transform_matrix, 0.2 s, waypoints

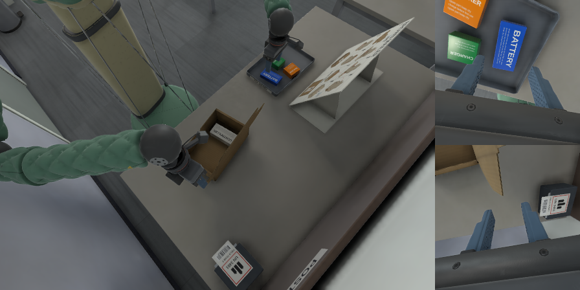R 753 -318 273, 25 1 -97, 97 2 25, 40. L 658 285 101, 0 -1 -100, -4 -100 1, 64. Base. Camera 941 -374 929, -29 25 -93, 80 59 -9
right matrix: -0.025 0.967 0.255 0.753 1.000 0.023 0.010 -0.318 0.004 0.255 -0.967 0.273; gripper: 0.040
left matrix: 0.999 -0.042 0.001 0.658 -0.042 -0.999 -0.005 0.285 0.001 0.005 -1.000 0.101; gripper: 0.064
base: 0.000 0.000 0.000

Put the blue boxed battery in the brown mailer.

right matrix: -0.025 0.967 0.255 0.753 1.000 0.023 0.011 -0.318 0.005 0.255 -0.967 0.273
left matrix: 0.999 -0.041 0.001 0.659 -0.041 -0.999 -0.006 0.285 0.001 0.006 -1.000 0.089
